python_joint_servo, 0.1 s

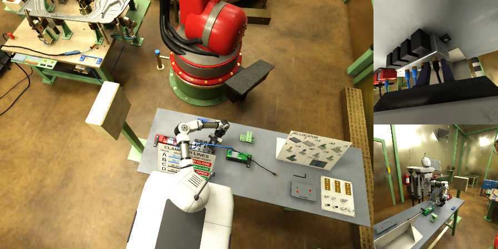R joints -27 94 114 95 -121 -103 143, 596 -86 67, -64 32 -70, -44 -90 0, 26. Torso joints 676. Base. Camera 104 -23 1615, 38 10 -92, 21 -98 -2
arm.servo_j([-0.466, 1.639, 1.981, 1.652, -2.104, -1.790, 2.489])
arm.gripper.move(0.026)
torso.move(0.676)
base.move(0.000, 0.000, 0.000)

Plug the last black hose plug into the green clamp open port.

arm.servo_j([-0.462, 1.639, 1.980, 1.647, -2.106, -1.793, 2.491])
